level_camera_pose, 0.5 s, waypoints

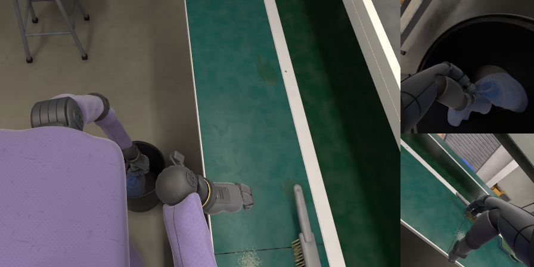R 71 823 288, 0 100 0, 99 0 13, 83, tips 17 -11 104, 26 92 107, 7 92 107. L -226 1561 690, -42 91 2, -91 -41 -9, 2, tips 17 -27 106, 26 -44 107, 7 -44 107. Camera 1767, 2 87 49, 100 -3 0
R518706322500600500599500513083t500500500i500500500m500500500 L443890423458591502409459491002t500500500i500500500m500500500

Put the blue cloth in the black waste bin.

L447891421462592501408462491000t504465482i500523484m500515492
